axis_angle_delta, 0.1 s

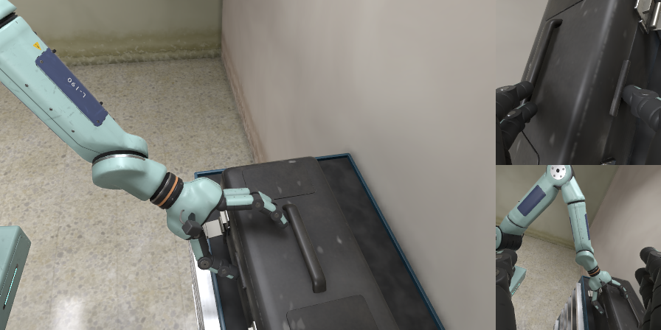R 366 -158 521, 0 98 -19, 95 6 31, 152, tips 0 -92 177, 15 90 178, -15 90 178. L 670 116 176, 79 -27 -55, -61 -43 -66, 113, tips 0 68 176, 15 -67 178, -15 -68 178. Camera 576 -213 794, 13 64 -76, 99 -10 8

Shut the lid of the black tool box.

right position: 0.0 0.0 0.0
left position: 0.0 0.0 -0.3; rotation: -0.47 0.88 -0.02 0.1; gripper: 11.2; thumb: 0.0 -0.1 0.0; index: 0.0 0.0 0.0; middle: 0.0 0.0 0.0
